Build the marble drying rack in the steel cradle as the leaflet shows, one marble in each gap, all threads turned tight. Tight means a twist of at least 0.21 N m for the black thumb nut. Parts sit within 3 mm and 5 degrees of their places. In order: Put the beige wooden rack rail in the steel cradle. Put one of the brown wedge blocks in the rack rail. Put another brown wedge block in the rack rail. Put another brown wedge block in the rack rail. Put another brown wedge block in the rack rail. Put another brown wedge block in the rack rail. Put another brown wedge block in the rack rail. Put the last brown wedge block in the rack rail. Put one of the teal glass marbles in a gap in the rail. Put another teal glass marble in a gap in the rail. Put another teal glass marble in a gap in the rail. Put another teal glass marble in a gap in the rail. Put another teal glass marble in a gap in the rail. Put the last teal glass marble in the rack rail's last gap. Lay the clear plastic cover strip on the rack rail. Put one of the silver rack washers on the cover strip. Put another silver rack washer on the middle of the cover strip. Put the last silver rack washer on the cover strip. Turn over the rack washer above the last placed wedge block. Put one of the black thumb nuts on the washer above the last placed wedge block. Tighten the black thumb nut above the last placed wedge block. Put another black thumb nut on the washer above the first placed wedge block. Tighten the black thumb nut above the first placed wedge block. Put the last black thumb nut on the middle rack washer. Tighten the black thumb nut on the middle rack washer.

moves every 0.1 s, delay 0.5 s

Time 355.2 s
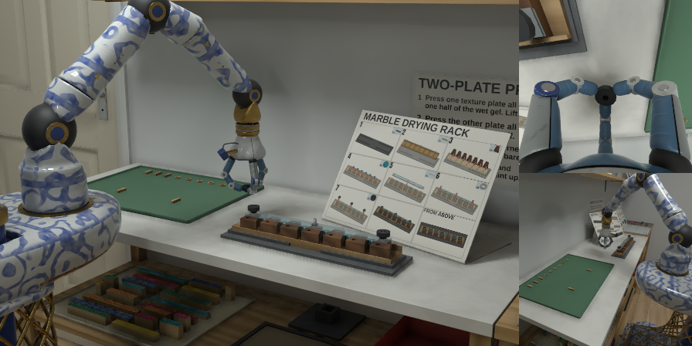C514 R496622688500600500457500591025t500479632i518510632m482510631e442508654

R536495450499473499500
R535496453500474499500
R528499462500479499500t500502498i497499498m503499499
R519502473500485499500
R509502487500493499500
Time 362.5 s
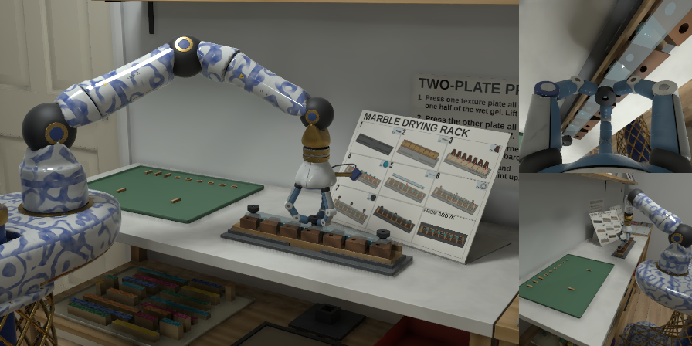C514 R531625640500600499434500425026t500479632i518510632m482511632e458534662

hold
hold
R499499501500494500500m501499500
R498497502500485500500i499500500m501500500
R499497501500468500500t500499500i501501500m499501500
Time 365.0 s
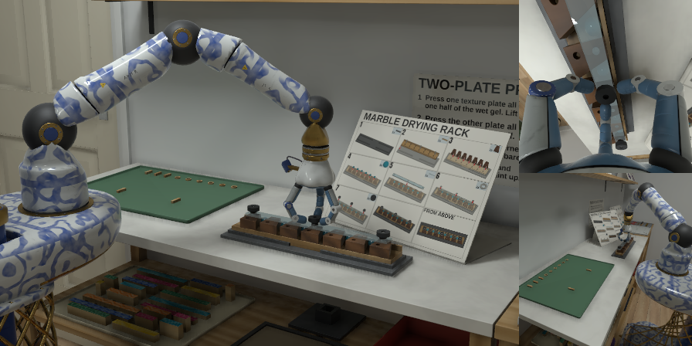C514 R530625640500600499590500543037t500474632i522513632m477513632e458524645

R500499500500444500500
R500500500500445500500
R500500500500444500500
R500500500501444500500
R500500500501444500500
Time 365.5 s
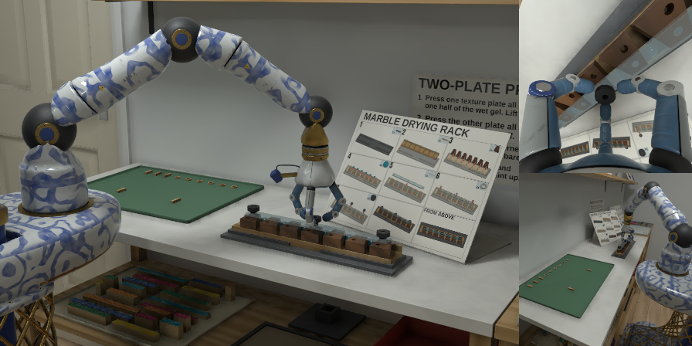C514 R530625640500600499507501600037t500474632i522513632m477513632e459522637

R500500500500445499500e501501490
R500500501500448499500
R500500501500468500500
R500500500500489500500
hold
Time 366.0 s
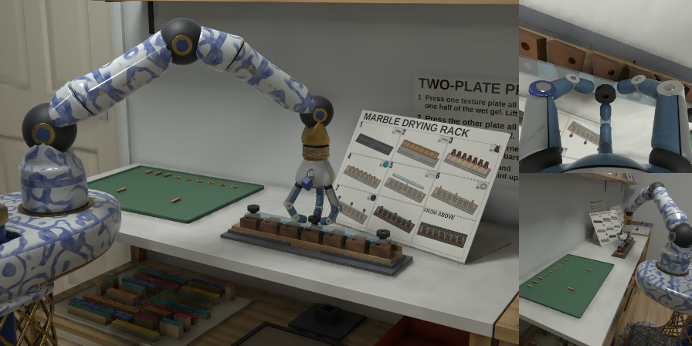C514 R530625640500600500411500547037t500474632i522513632m477513632e460523629

hold
Rt500503500i498498500m502499500
Rt500509500i494496500m507496500
Rt500502500i498498500m503498500
Rt500501499i498499499m502499499
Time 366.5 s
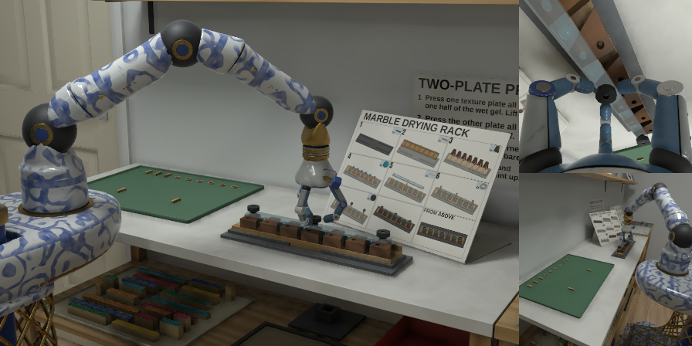C514 R530625640500600499400500509037t500474632i522513632m477513632e460523626

Rt500500499m500500499
Rt500502499i498499499m502499499
R500500500500502500500
R499500500500513500500
R499500500500527500500
R499500500500542500500t500502500
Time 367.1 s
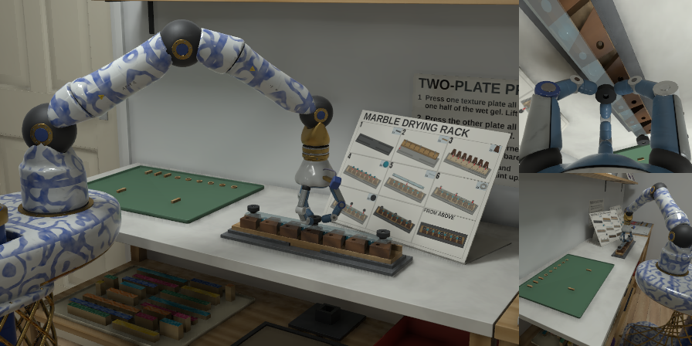C514 R530625640500600499400500509028t500478632i519511631m481511632e460523626

R499500500500553500500
R499501499500557501500
R500501499500558501500t500502499
R500500500500558500500
R500500500500557500500m501498499
R500500500500557501500i498500500
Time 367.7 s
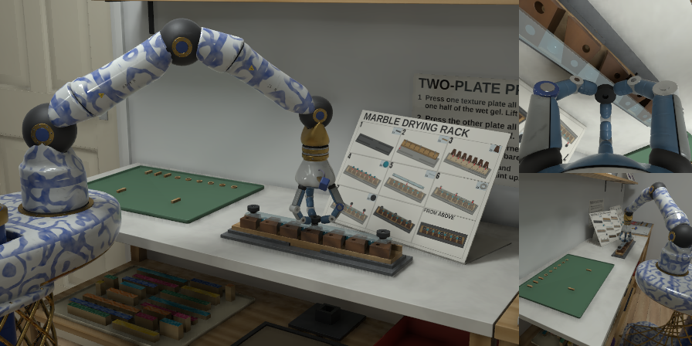C514 R530625640500600500416501555026t500478632i518510631m482511631e460522630

R500500500499558501500
R500500500499558500500
R500500500500558500500
R500500500500558500500i498501499m501497499
R500500499500558501500
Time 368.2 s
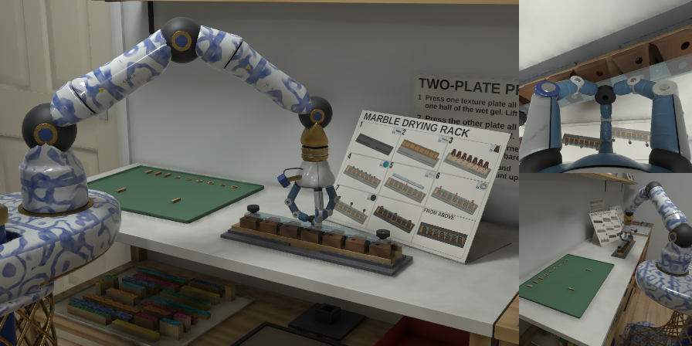C514 R530625640500600500509500600026t500479632i519510631m482512632e459523638

R500500499500557501500e499506517
R500500500499558500500
R500500500499558500500
R500500499500558500500m501499500
R500500499500558500500
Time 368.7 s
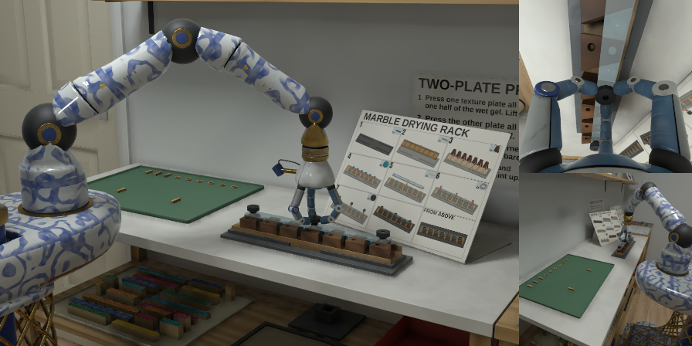C514 R530625640500600500596500528026t500479632i519510632m482511632e458524645

R499500500500558500500
R500500501500558500500i498499499
R500500501499558500500m501498499
R500500500499557501500
R500500500500558500500i498499500
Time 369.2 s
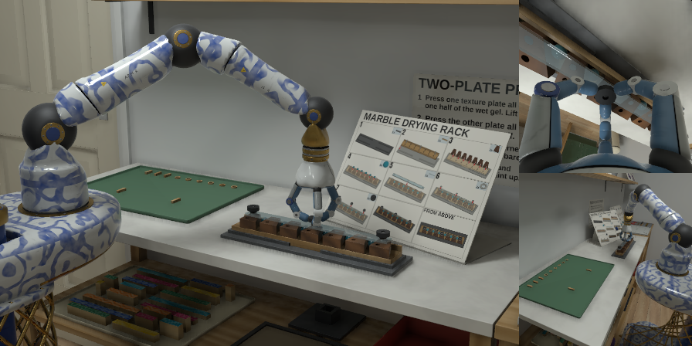C514 R530625640500600500577500436026t500479632i518511632m482510632e458528654

R500500500500558500500
R500500500499557500500e499511513
R500500500499558500500
R500500500500558500500i499499499
R500500500500557501500
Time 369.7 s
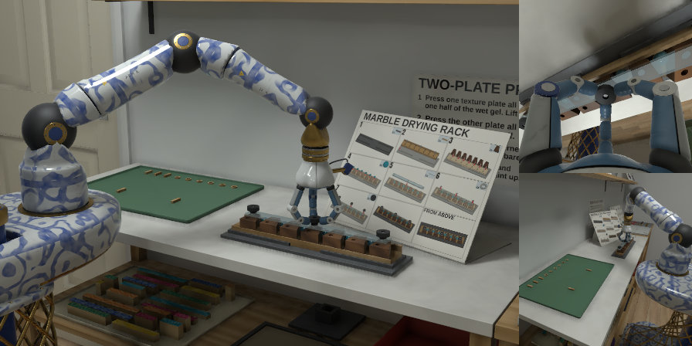C514 R530625640500600500469500405026t500479632i518511631m482510632e457532660

R500500500500554501500
R500500500500534500500
hold
hold
R500500500500500500500
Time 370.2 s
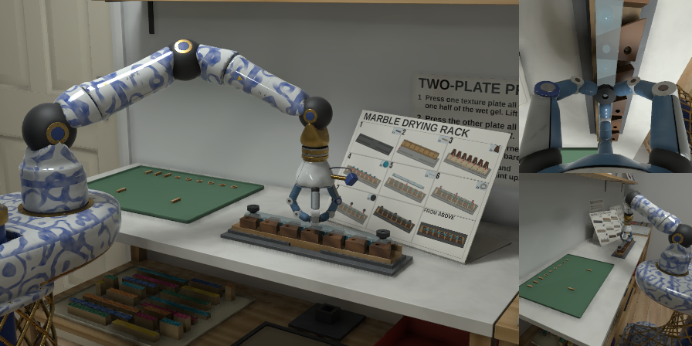C514 R530625641500600500404500473026t500479632i518511632m482510632e457537665

hold
hold
R500499499500494500500i499499500m501499500
R500499499500485500500t500501500
R500499500500467500500t500499500i501500500m500501500e500498498
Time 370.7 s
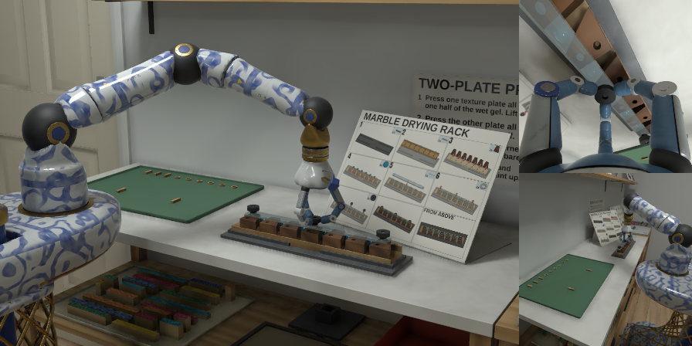C514 R530625641500600500401500513026t500479632i518511632m482510632e457538666

R500499500500450500500t500498500i502500500m499501500
R500500500500443500500t500497500i502501500m498502500
R500500500501441500500t500497500i503501500m497502500
R500499500501441500500t500497500
R500499500500441499500i503501500m498501500
R500500500500441499500m498501500
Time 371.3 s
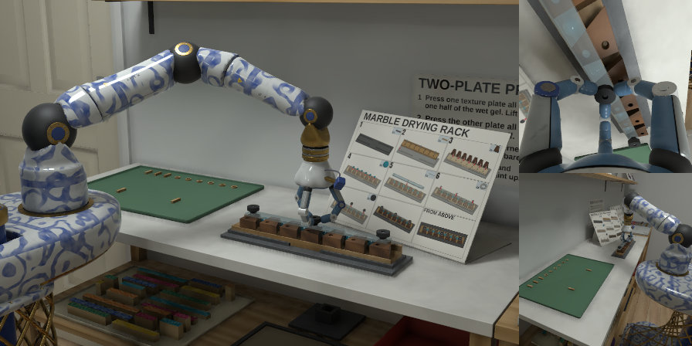C514 R530625640500600499406500467028t500478632i518511632m481511632e457537665

R500499500501441500500t500499500e501493490
R500499500501440500500
R500500500500441500500
R499500500500441500500
R500499500501441500500
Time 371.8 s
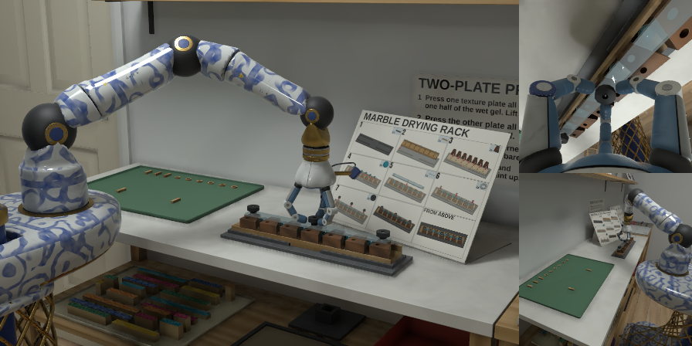C514 R530625640500600499476499403035t500474632i522513632m478513632e457531659

R500500500501441500500
R500500499500441500500
R500500500500441499500
R500500500501441500500
R500499500501442500500
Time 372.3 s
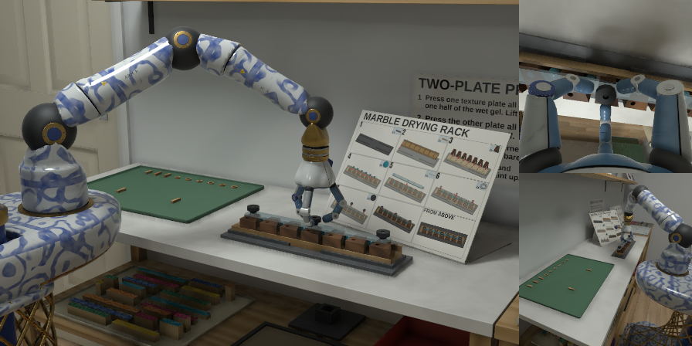C514 R530625640500600500583500444037t500474632i522513632m477513632e458527652

R500499500500441500500
R500500500500441500500
R500500500500441500500e501498488
R500499500500441500500
R500499501501441500500
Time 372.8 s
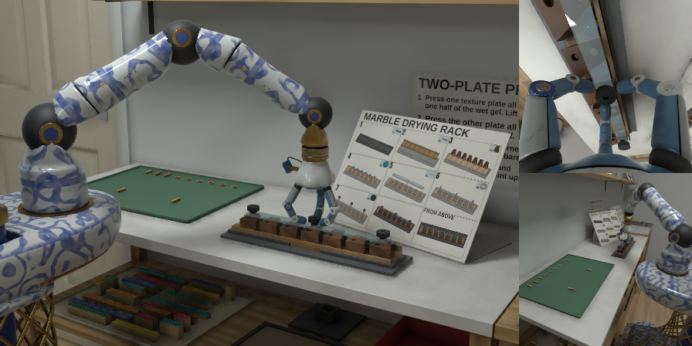C514 R530625640500600500587500550037t500474632i522513632m477513632e459524644

R500500500501441500500
R500500500500441499500
R500500500500441499500
R499500500500441500500
R500500500500441500500
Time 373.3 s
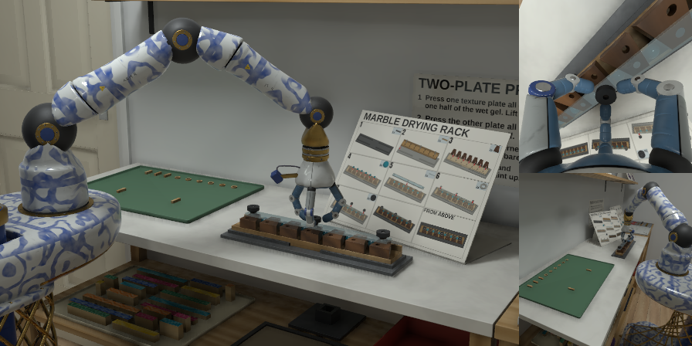C514 R530625640500600499505501600037t500474632i522513632m477513632e459523636

R500500500501445500500
R500500500501466500500
R500500500500488499500
hold
hold
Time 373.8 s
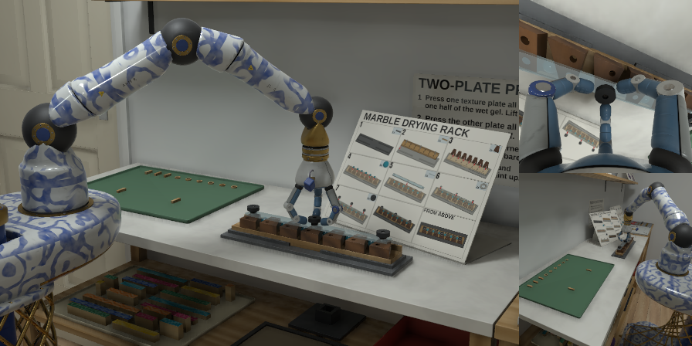C514 R530625640500600499408500538037t500474632i522513632m477513632e460523628

Rt500503500i498499500m502499500
R500500500t500509500i493496500m507496500
Rt500501500i499500500m501499500
Rt500501499i498499499m502499499
Rt500498500i500500501m503498500
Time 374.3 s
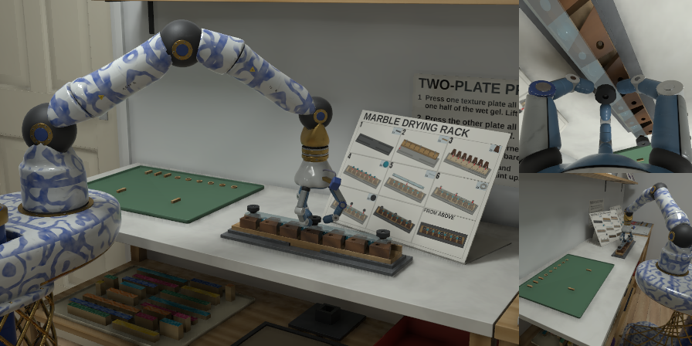C514 R530626640500600499400500509037t500474632i522513632m477513632e460523625

Rt500499500i500500501
Ri501500501
Rt500501500i498499499m501500499
Rt500502499i497498498m502499498
Rt500503499
Ri497498499
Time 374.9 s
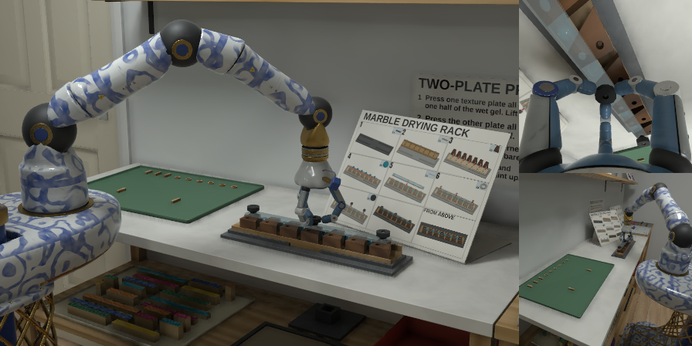C514 R530626640500600500400500509028t500477632i519511633m482510633e460523626

hold
R500500500500502500500
R500500500500513501500
R500500500500527501500
R500500499500542500500
R500500499500553500500i497500499m502498499
R500500499500557500500e498499518
R499500500500557501500
R499500500500557501500
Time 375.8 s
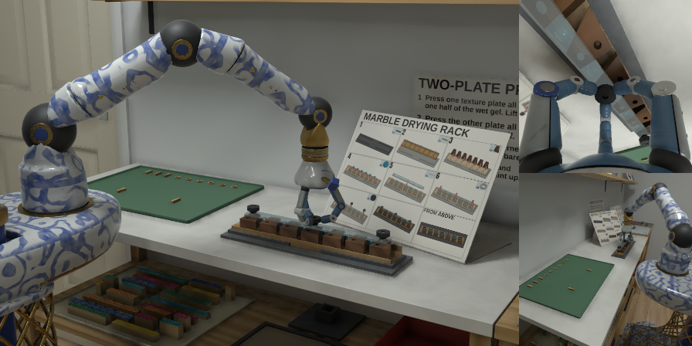C514 R530626640500600500404500529026t500479632i518510632m483511632e460523627

R500500500500558501500
R500500499499558500500
R499500500499557500500
R499500500500558500500
R500500500500558500500
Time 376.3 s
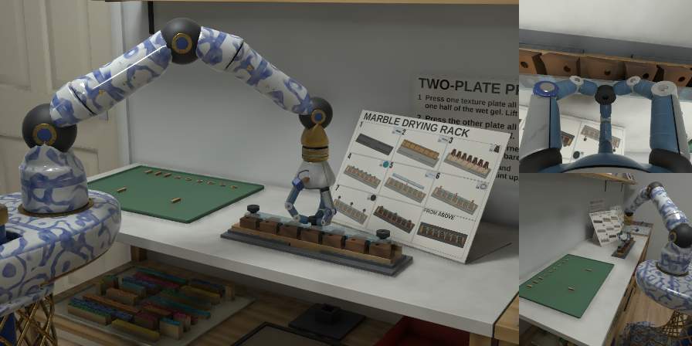C514 R530626640500600500466500594026t500478632i518510632m482510632e459523635

R500500500500558501500
R499500500500557501500
R499500500500558500500
R500500500499558500500t500501500m502497499
R500500500500557500500
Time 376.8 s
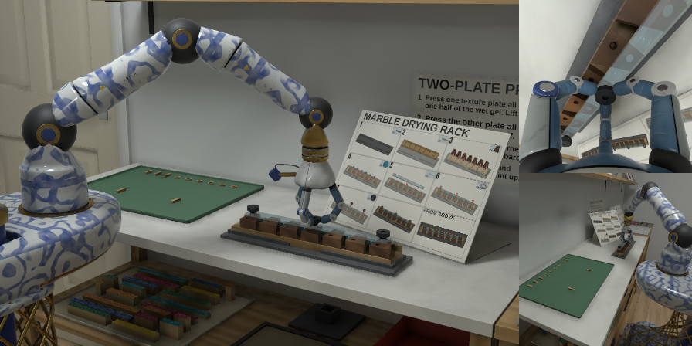C514 R530626640500600500568500573026t500479632i517510632m482511632e459524643

R500500500500557500500e499507516
R499500500500558500500
R500500500499558500500
R500500500500558501500
R500500500500558500500
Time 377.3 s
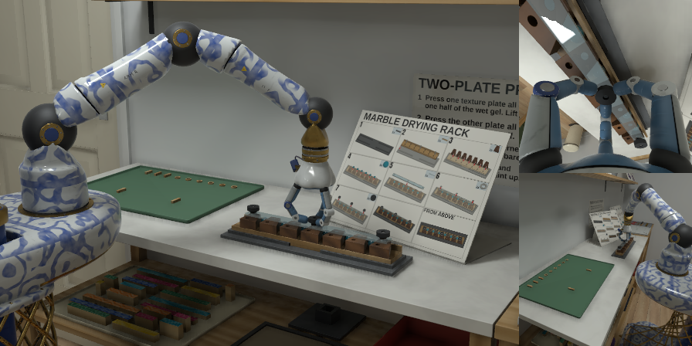C514 R530625640500600500593500465026t500478632i518510632m482510632e458526650

R500500500499557500500
R500500500499558500500
R500500500500558500500
R499500500500558500500
R499500500499558501500e499512513
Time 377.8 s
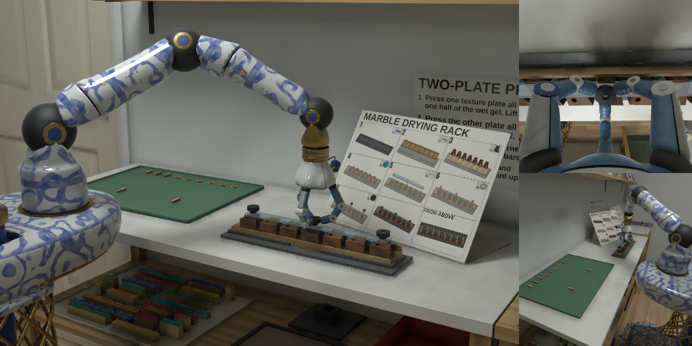C514 R530625640500600500523500403026t500479632i518510632m482510632e458530658

R500500500499558501500
R500500501500558500500
R500500500500554500500
R500500500500533500500
R500500500500511500500
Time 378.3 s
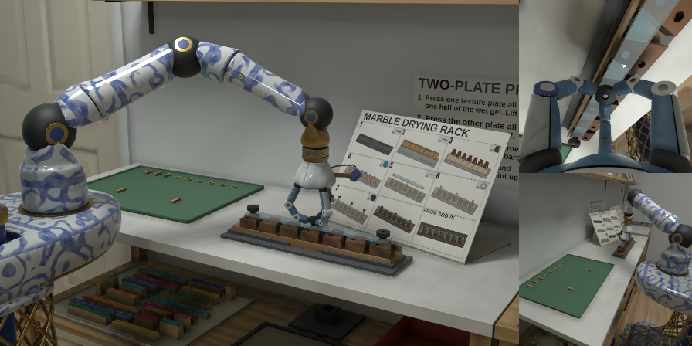C514 R530625641500600500418500443026t500478632i518510632m482509632e457535664

R499500500500502500500
hold
R500500500500499500500i498500499m502499499
R500499500500494500500t500501500i499500500m501500500
R500499500500486500500t500499500i501500500m499500500
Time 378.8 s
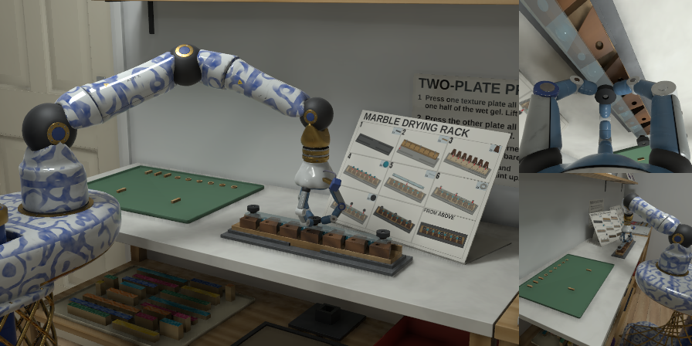C514 R530625641500600500401500513026t500478632i518510632m482509632e457539667

R500499500500470500500i501501500m499501500
R500499500500455500500t500498500i502501500m498502500e500494495
R500499500500448500500t500497500i502501500m498502500
R500500500500447499500t500496500i504502500m497502500
R500500500501446499500
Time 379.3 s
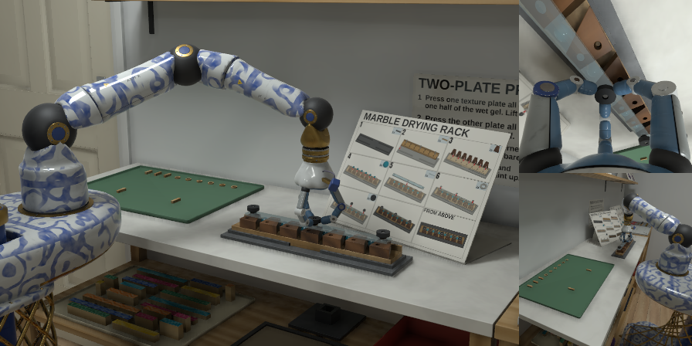C514 R530625641500600500400500507026t500478632i518510633m482509633e457538666

R499500500501447500500t500499500m498502500
R500499500500447500500e501494492
R500499500500447500500
R500500500500447500500
R500500499501447500500
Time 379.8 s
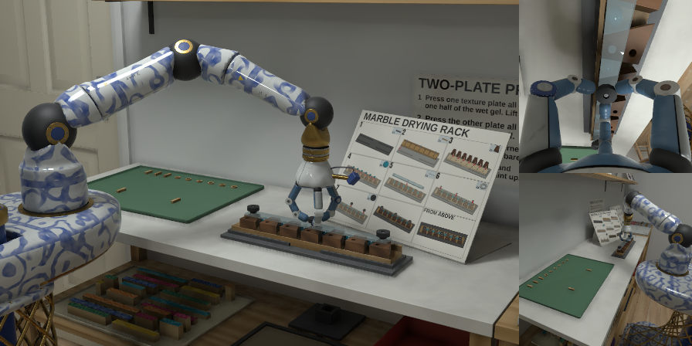C514 R530625641500600500430500428034t500474632i521512633m479511633e457534662

R500499500501447500500
R500499499500447500500
R500500500500446499500
R500500500501447500500
R500500500501447500500e501496490
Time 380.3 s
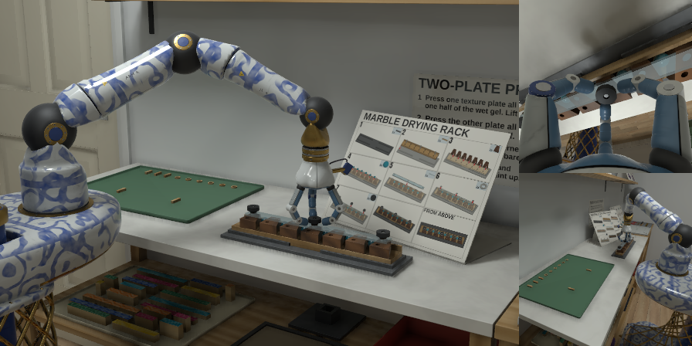C514 R530625640500600500532500405037t500474632i523513633m477513633e458530657

R500499500500447500500
R499500500500447500500
R500500499500447500500
R500500500500447500500
R500500501500451500500
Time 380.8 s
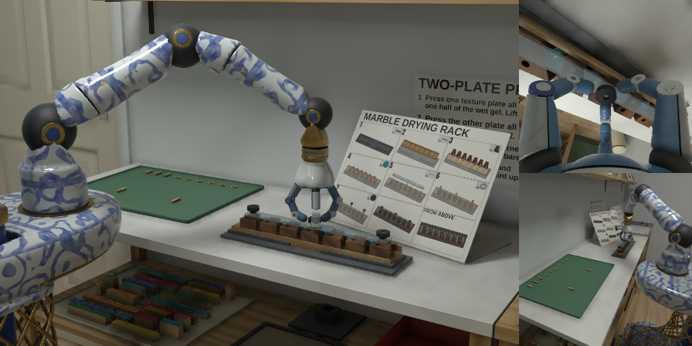C514 R530625640500600500597500476037t500474632i523513633m477513633e458526650

R500501500501469500500
R500500500501489500500
R500500500
hold
hold
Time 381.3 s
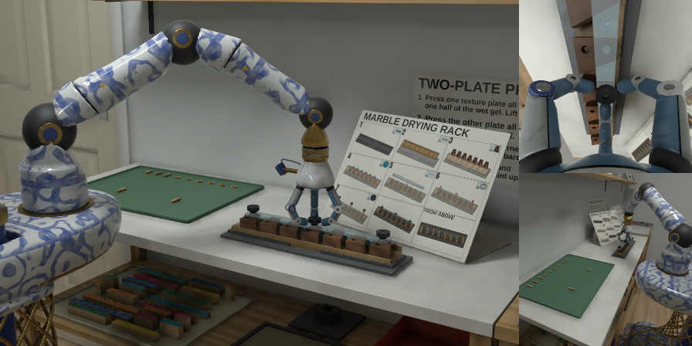C514 R530625640500600499579500561037t500474632i523513633m477513633e459524644

hold
Rt500506500i495497500m505497500
Ri490494500m509495500
Ri491495500m505497500
Rt500503500i495497499
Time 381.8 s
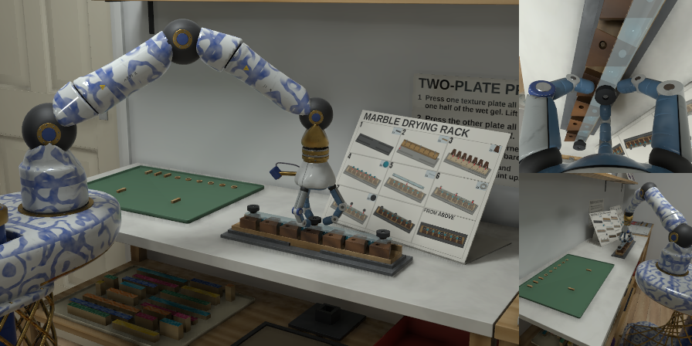C514 R530626640500600500567500574037t500474632i523513633m477513633e459524642

Rt500499500i498499498m503499498
Rt500500499i497498497m505498497
R500500500500507500500
R500499500500520500500m504498498
R500499500500535500500i496499498
R499499500499549500500
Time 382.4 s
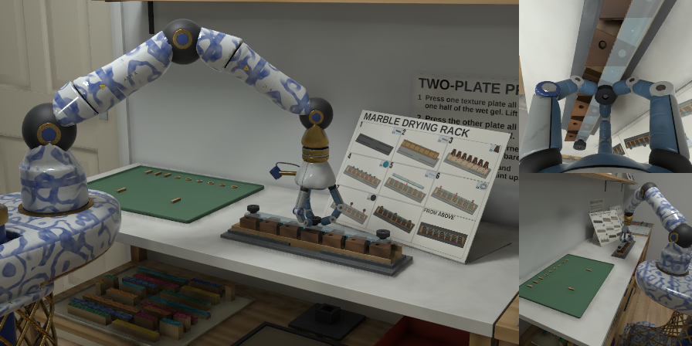C514 R530626640500600500567500574026t500479633i518510634m482510633e459524642

R499499500499556501500
R500499500500559500500
R500499500500559500500m503497498
R500500500500559500500i496500498
R500500500500558500500
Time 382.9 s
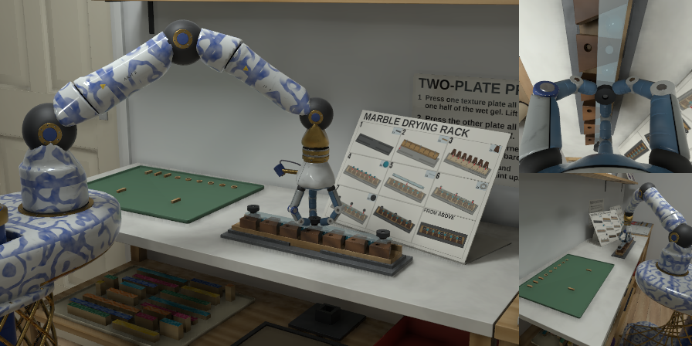C514 R530626640500600499597500523026t500478632i518509633m482511633e459525646

R500499500499559500500m502497498e498508516
R500500500499559500500
R500500500500559500500
R499500500500558500500m503497498
R500500501499558500500
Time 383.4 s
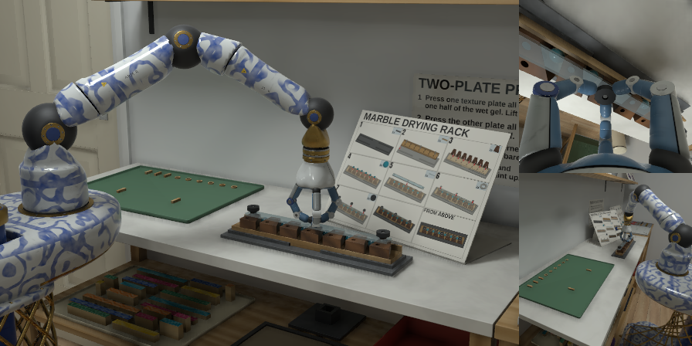C514 R530625640500600500573500431026t500478632i518509633m482510633e458528653

R500499501499559500500
R500499500500559500500e499511513
R499500500500559500500i497499499
R499500501500559501500i497500499
R500500501500546501500t500501499m502496498
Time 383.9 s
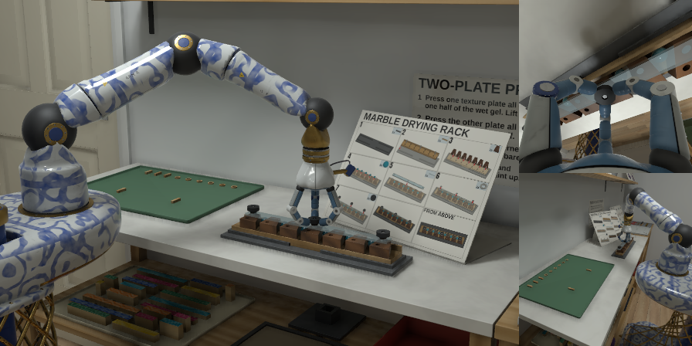C514 R530625640500600499461499408026t500478632i517510633m482510633e458532660

R501500500499522500500
hold
hold
hold
hold
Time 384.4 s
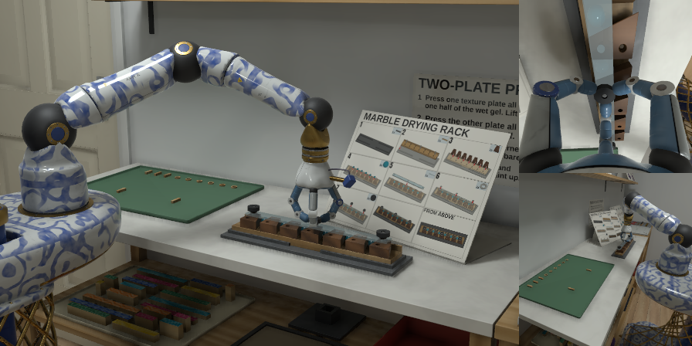C514 R530625641500600500402500479026t500478632i517509633m482510633e457537665

hold
R500499500500494500500m502498499
R500499500500486500500i499500500m501499500
R500499500500470500500t500499500i501500500m500501500
R500499500501454500500m499501500
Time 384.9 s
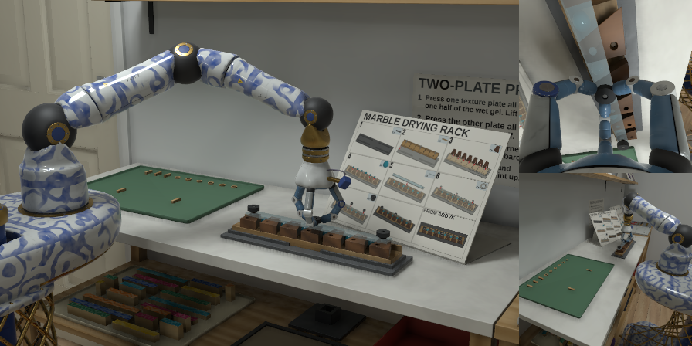C514 R530625641500600499402500480026t500478632i518509633m482509633e457538666

R501499499501447500500t500497500i502500499m499502499
R501500500500447500500t500497500i502500499m498502499e501494493
R500500500500447499500t500496500i504502500m497502500
R499500500501446499500t500498500m497502500
R500500499501445500500i503502500m497502500
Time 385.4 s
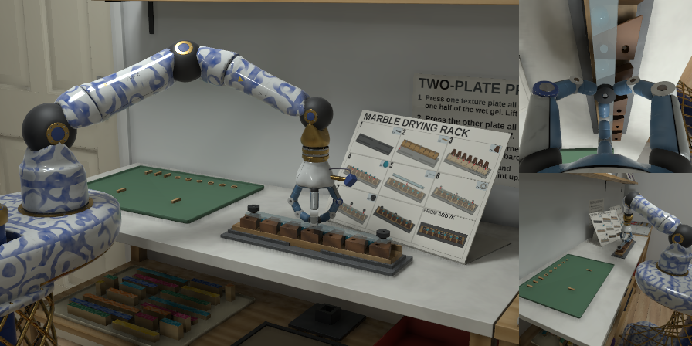C514 R530625641500600500426500433028t500477632i519511633m481509633e457535664

R500500499500449500500
R500500500500469500500m499501500
R500500500500489500500t500500501m500501500
hold
hold
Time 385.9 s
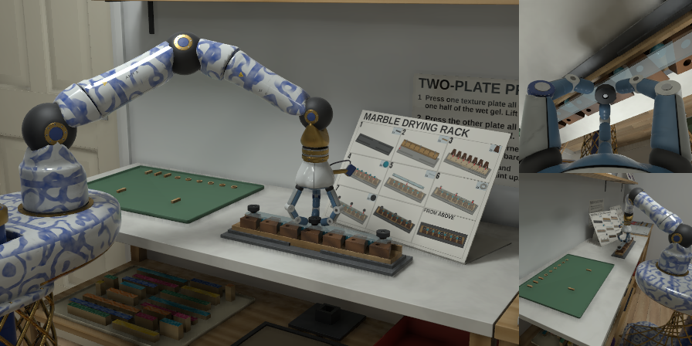C514 R530625640500600500508500400036t500473632i522512633m478512632e458531658

Rt500503500i497499500m502499500
Rt500509500i492496500m507496500
R499500501t500501500i499500500m501500500
Rt500503498i495498497m505498497
Rt500504496i493496495m507496495
Rt500508496i489494494m511494494
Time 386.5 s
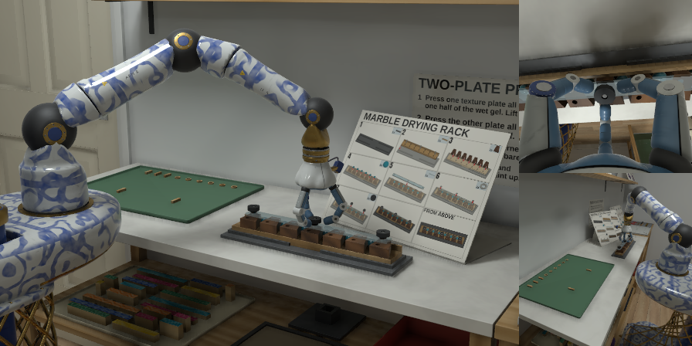C514 R531625640500600499535499406036t500474633i523513633m477513632e458530656

Rt500507497
R500499500t500505498i493496496m507496497
Rt500504499i494496497m505497498
R500500500500502500500
R500501500500506500500m506497497
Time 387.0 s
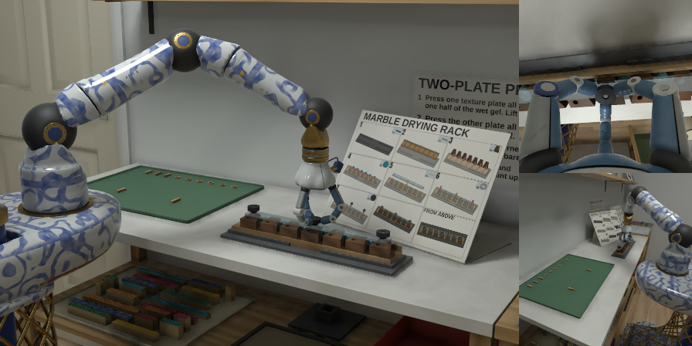C514 R530626640500600500535499406024t500480631i517510631m483510631e458530657

R499502500500519500500t500504498
R500503501500532500500i493496496
R500502501500539501500t500505497i491496495m507495496
R500502500500540501500t500506497i490496494m507494495e500510511
R500502500499540500500i488496494m507493495
R500502500499541500500i488497494
R500502500500541500500
